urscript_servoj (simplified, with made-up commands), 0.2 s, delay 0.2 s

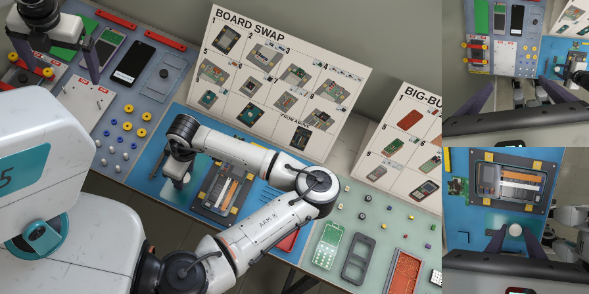R joints 85 47 -97 122 -99 83 0, 366 -169 869, 0 0 -100, -97 23 0, 48. L joints 131 25 -103 88 127 -97 61, 428 105 1168, 0 0 -100, 0 -100 0, 128. Torso joints 366. Base. Camera -85 -278 2031, 43 2 -90, 20 -98 7
right: servoj([1.4802, 0.8188, -1.6895, 2.1357, -1.7249, 1.4447, -0.0046])
right: rq_move(159)
left: servoj([2.2919, 0.4431, -1.7983, 1.5407, 2.2118, -1.6951, 1.0631])
left: rq_move(0)
set_torso([0.366])
set_base([0.000, 0.000, 0.0000])

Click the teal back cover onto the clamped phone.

right: servoj([1.4835, 0.8194, -1.6865, 2.1372, -1.7201, 1.4482, -0.0045])
right: rq_move(254)
